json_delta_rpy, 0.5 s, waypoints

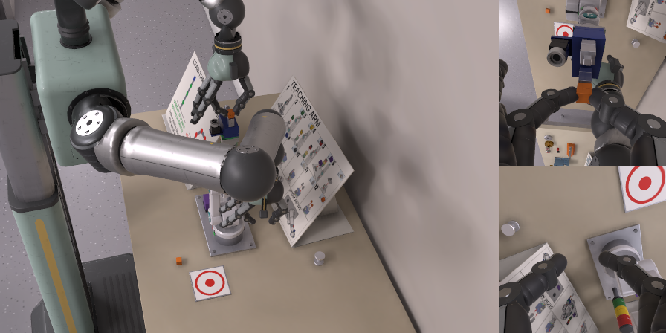R 419 -255 199, -1 0 -100, -97 25 1, 31, tips 0 -25 145, 23 98 133, 0 24 147, -23 101 131. L 363 -145 477, -3 -22 -97, 100 -1 -2, 8, tips 0 15 143, 23 -78 145, 0 -11 144, -23 -88 141. Base. Camera 60 -1238 1432, 22 67 -71, 96 -28 3

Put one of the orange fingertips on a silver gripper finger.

{"right": {"position": {"x": 0.1, "y": 0.3, "z": 0.1}, "rotation": {"roll": -0.1, "pitch": 0.0, "yaw": 0.0}, "grip": 0.24, "thumb": {"thumb_x": 0.0, "thumb_y": 0.1, "thumb_z": -0.5}, "index": {"index_x": 0.0, "index_y": 4.2, "index_z": -4.1}, "middle": {"middle_x": 0.0, "middle_y": -0.1, "middle_z": 0.0}, "ring": {"ring_x": 0.0, "ring_y": 2.4, "ring_z": -2.2}}, "left": {"position": {"x": 0.0, "y": 0.0, "z": -10.0}, "rotation": {"roll": 0.2, "pitch": 0.1, "yaw": -0.1}, "grip": 0.00, "thumb": {"thumb_x": 0.0, "thumb_y": -30.0, "thumb_z": -17.0}, "index": {"index_x": 0.0, "index_y": 0.3, "index_z": 0.1}, "middle": {"middle_x": 0.0, "middle_y": 44.0, "middle_z": -33.9}, "ring": {"ring_x": 0.0, "ring_y": -1.3, "ring_z": -0.6}}, "base": {"forward": 0.4, "left": 0.0, "turn_left": 0.0}}
